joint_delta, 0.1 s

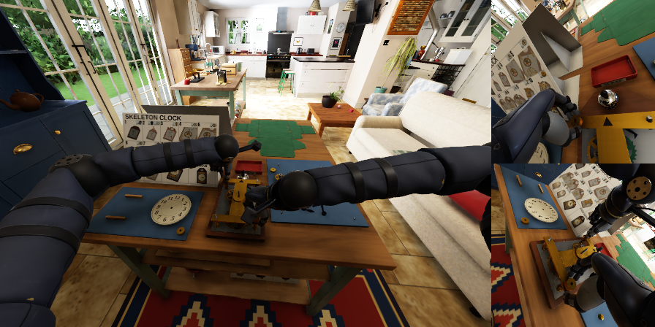R joints 106 32 -107 126 61 -58 69, 436 -7 85, -1 0 -100, 80 60 -1, 29, tips 15 25 124, 23 69 126, 6 69 125, -10 40 66, -22 39 59. L joints 90 28 -91 95 53 -91 92, 613 115 86, 0 1 -100, -91 -42 -1, 16, tips 13 -31 124, 24 -62 125, 6 -61 124, -10 -42 56, -22 -42 51. Torso joints 575. Base. Camera 136 5 509, 80 5 -60, 6 -100 0

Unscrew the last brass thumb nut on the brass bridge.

R495412516498475298798501t500500500m500500500r500499500l500500500 L498409500390532352705485t505482494i498507497m500506497r500500500l501501501 T501 B500500500
